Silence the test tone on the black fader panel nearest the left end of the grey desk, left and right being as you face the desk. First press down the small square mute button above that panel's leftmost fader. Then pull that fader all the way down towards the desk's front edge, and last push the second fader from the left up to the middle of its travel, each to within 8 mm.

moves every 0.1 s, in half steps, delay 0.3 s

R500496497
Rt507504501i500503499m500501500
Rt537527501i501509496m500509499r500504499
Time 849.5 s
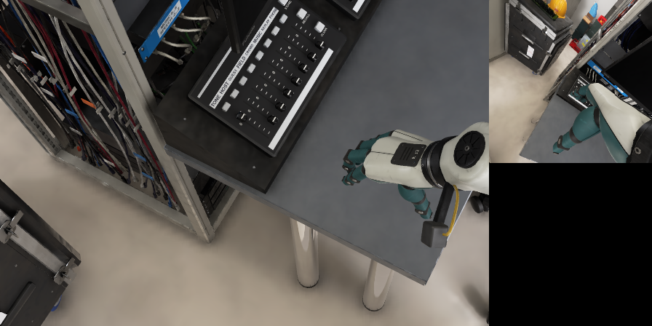C566 R525744344500600500414500551096t515488623i521606624m504606625r487607622l472604602e611646333

Rt558557487i503525486m500522495r499513495l497504497
Rt551582467i505530479m500539482r497528485l494509493
Rt511588453i505530475m500535479r496531480l490516486
Rt486562464i503516485m501522484l491516485
Ri501505495m501507493r498509492l494508492
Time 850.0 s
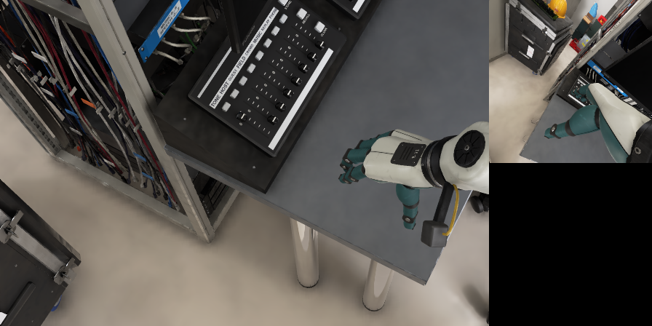C566 R525744344500600500414500551082t564525619i523621617m504622623r487615619l471605602e611646333

Rt487510496i501501498m500499501
Rt493498506i501491508m500469519r500487510l499499500
Rt490489513i502481514m500415514r503443521l502475513
Rt484483516i502477515m501395471r506403494l511434504
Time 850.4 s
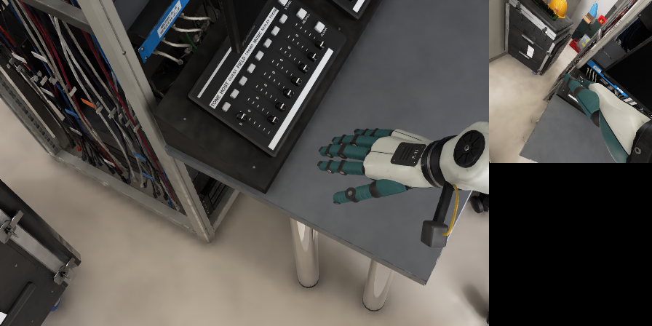C566 R525744344500600500414500551031t562600576i526641601m505651604r483642601l462618591e611646333

Rt476481512m501425444r506413452l516423471
Rt483487508i500488506r503453443l512449450
Rt490494503i500493503l507485462
Rt498498500m500500493r501500490l503500486
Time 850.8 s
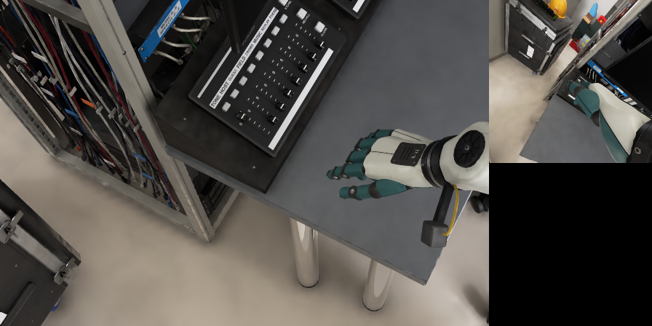C566 R525744344500600500414500551000t547588591i529619617m505550602r488561613l470569604e611646333

R500498497t500499499m500501495r501501494l501501495
R503500503499498501500r500501495
R509504511497498503500t499499499r500500498l500500498
R519510527496496507500t500499499r500500498l500500499
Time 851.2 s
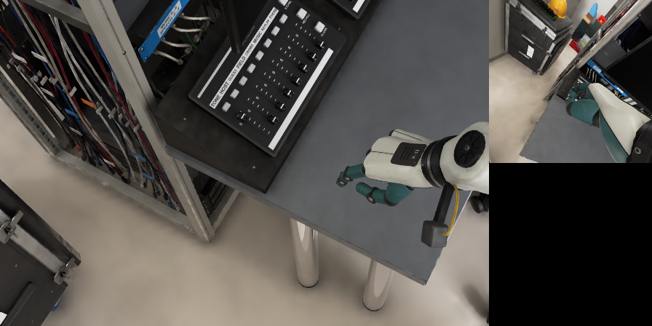C566 R525744344500600500414500551000t533579595i529610621m505540567r490536563l478537558e611646333

R528518544497494513500
R533524556495494517500r500501499
R532528555497494516500
R526528550499496516500
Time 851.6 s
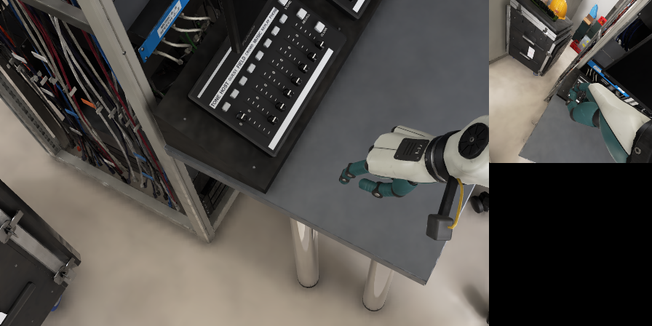C566 R527746347497600498413498549000t533578594i529610621m505541564r490537559l478537555e622657343

R522528544501498514500
R518532543502498515500
R513538546504500517500
R504542549505502518500
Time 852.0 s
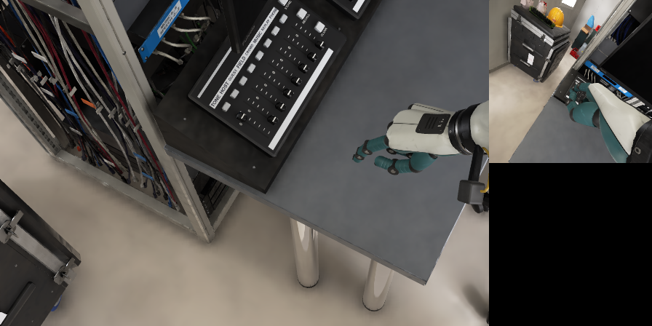C566 R533751358486599496412490546000t533578594i529610621m505541564r490538559l478537555e641687354

R500542551505504518500e524676476
R497536543505504512500e501694463
R487528526503502508500e473698452
R481520515503502505500
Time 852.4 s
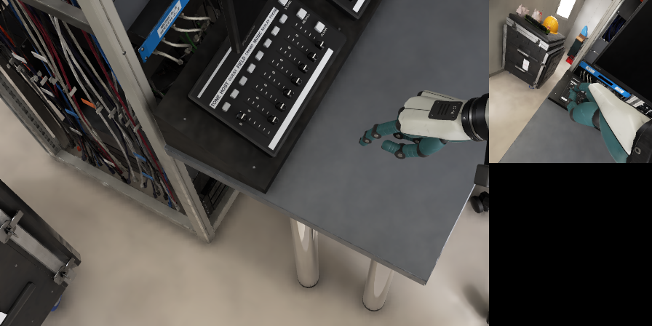C566 R535759367475597498414479546000t533578594i529610621m505541564r490538559l478537555e650719353

R480518514503502505500
R482520514503502505500
R484520518503502505500
R484520518503502505500
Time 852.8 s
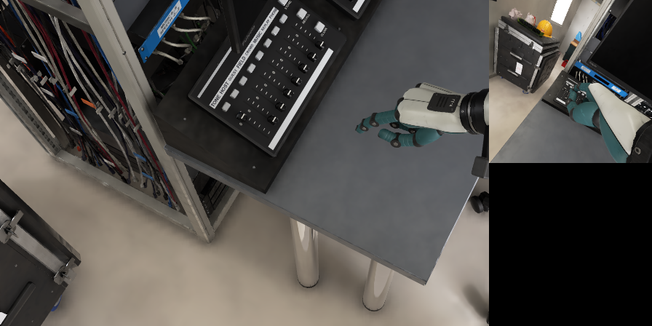C566 R533764373469595500416473547000t533578594i529610621m505541564r490538559l478537555e643750345

R470526527503506505500
R451536534504508504500
R433544539504508504500
R417548542504510501500
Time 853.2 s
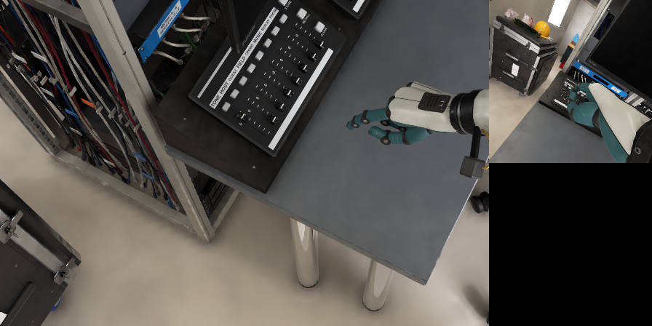C566 R530769377466594502418469547000t533578594i529610621m505541564r490538559l478537555e636761340

R410550543504510498500
R405548544504512496500
R405546544505512494500
R403544542505512494500
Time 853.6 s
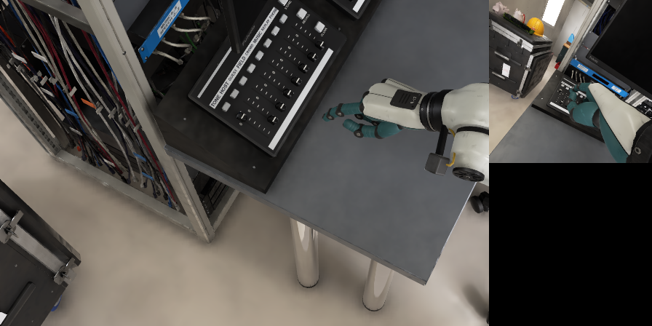C566 R517778385464593506421467552000t533578594i529610621m505541564r490538559l478537555e610776329

R403546542507510495500
R405546544507510495500
R408546544508510497500
R419544540508510500500
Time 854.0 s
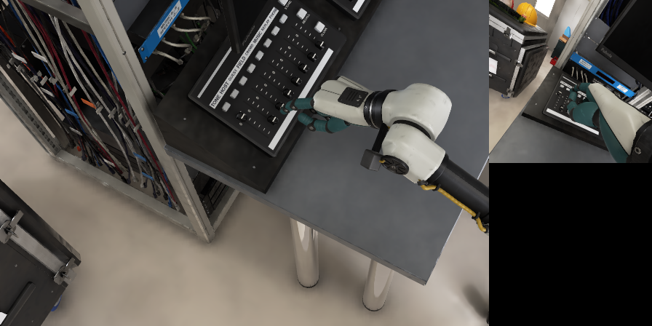C566 R498787394469595509423469556000t533578594i529610621m505541564r490538559l478537555e584774324

R434540532509510502500
R454528521
R474514511506506502500
R491504508
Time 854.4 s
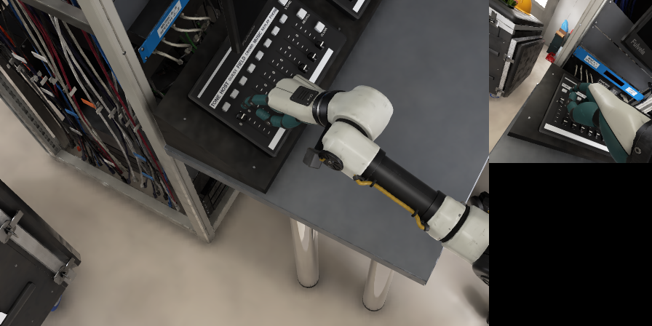C566 R481797402471595514426469559000t533578594i529610621m505541564r490538559l478537555e567763324

hold
R503496500
hold
hold
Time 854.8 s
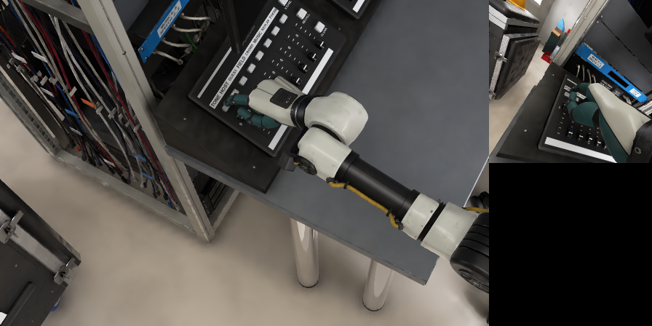C566 R476801405471594518428466560000t533578594i529610621m505541564r490538559l478537555e563759324

R500498500
R499504501
R499506501499500501500
R499506501
R499506501
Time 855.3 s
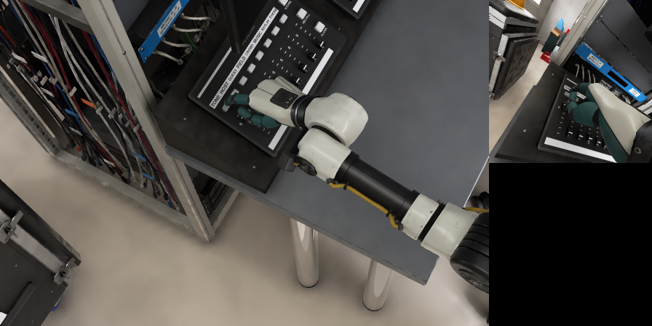C566 R476801405471594518428466560000t533578594i529610621m505541564r490538559l478537555e562759324

R499506501
R497506500
R496506499
R496506499
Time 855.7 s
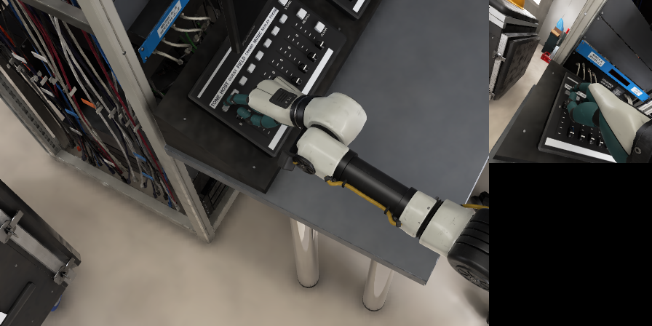C566 R475803406470594517428466561000t533578594i529610621m505541564r490538559l478537555e561757325

R497508497
R499504499i500499501
R500496497500500500500
R503496497
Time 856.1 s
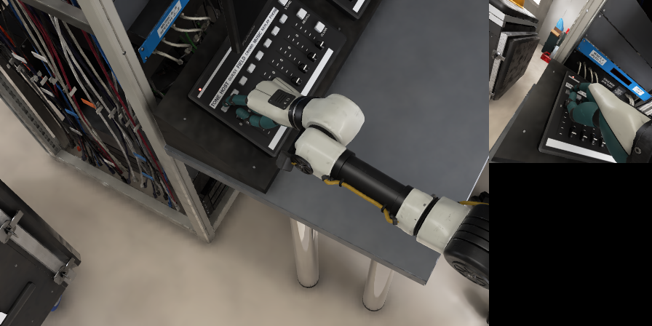C566 R475804407470594518428466561000t533578594i529609621m505541564r490538559l478537555e559754326

Ri501502500
hold
hold
Ri500502499
